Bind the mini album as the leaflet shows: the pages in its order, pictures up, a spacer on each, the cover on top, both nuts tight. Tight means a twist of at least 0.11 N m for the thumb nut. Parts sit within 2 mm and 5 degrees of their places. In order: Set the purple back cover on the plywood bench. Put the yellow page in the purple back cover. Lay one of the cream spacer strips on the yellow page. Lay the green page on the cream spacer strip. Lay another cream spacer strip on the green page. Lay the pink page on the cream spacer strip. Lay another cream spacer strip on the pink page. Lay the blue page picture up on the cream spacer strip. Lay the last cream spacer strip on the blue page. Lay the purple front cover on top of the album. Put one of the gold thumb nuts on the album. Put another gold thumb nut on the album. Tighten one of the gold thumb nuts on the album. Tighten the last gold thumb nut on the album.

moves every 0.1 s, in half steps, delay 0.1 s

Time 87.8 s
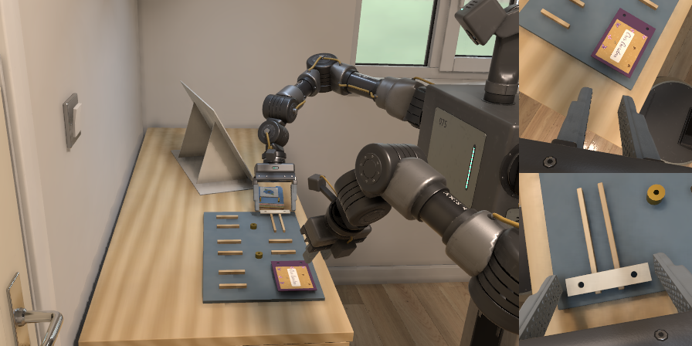C522 R514665579504585447400500492092e551581659 L526633466478582553592499539027e576590382

R500500500
R500502500500500500487
hold
hold
hold
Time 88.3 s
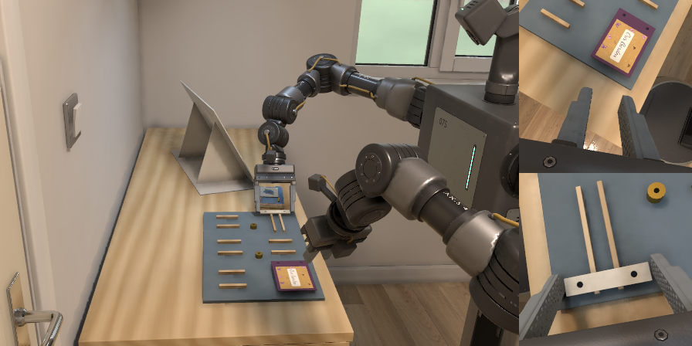C522 R514665579504585447400500492084e551582659 L526633466478582553592499539027e576590382

hold
R500498500500500500494
Re499490498
hold
hold
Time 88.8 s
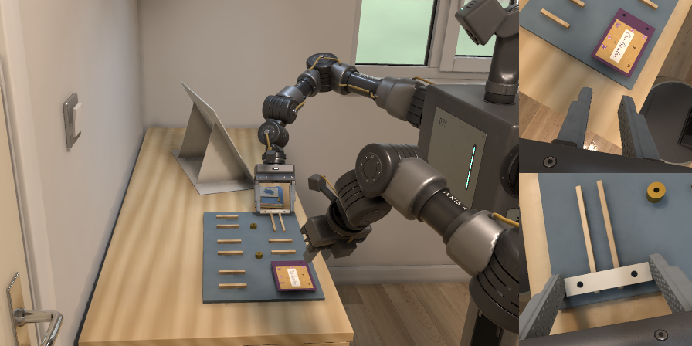C522 R514665579504585447400500492084e551580658 L526633466478582553592499539027e576590382

R500476500
R498452508500502500500
R495454535500506500500
R490470563500510500500
